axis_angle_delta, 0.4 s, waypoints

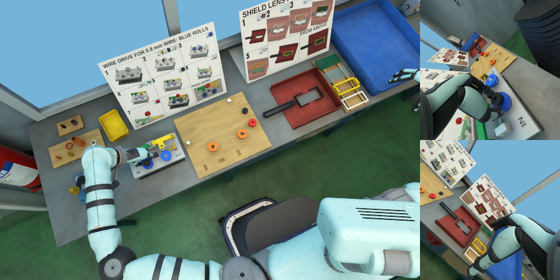R 320 -392 347, 0 0 -100, 100 0 0, 81, tips 13 -10 103, 18 89 104, 3 89 105. L 520 366 102, 0 -1 -100, -9 100 -1, 18, tips 15 -18 104, 13 -61 105, 5 -36 58. Base. Camera 243 240 966, 28 -13 -95, -42 -91 0

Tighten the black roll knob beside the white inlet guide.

right position: 0.0 0.0 0.0; rotation: -0.73 -0.62 0.29 0.1
left position: -0.3 0.0 0.0; rotation: 0.02 0.00 1.00 25.3; gripper: 1.8; thumb: -0.1 0.1 0.0; index: 0.0 0.0 0.0; middle: 0.0 -0.1 0.4
base: 0.0 0.0 0.0
